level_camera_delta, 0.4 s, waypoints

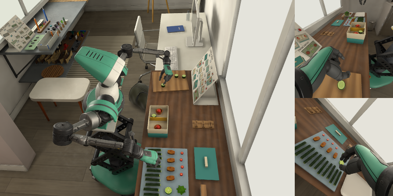R -57 1158 698, 0 100 0, 100 0 9, 11, tips 15 33 125, 24 60 125, 6 60 125, -10 40 66, -21 39 60. L 34 1244 1494, -46 85 -26, -47 1 88, 30, tips 15 -16 124, 15 -78 125, 6 -43 74, -10 -40 66, -21 -39 59. Base. Camera 2214, -5 69 72, 100 7 0

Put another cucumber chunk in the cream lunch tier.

R500500500500500500501t500500500r500500500l500500499 L512529558501506500501t500500500i500501500m500500500r500500499l500500500 B500500500
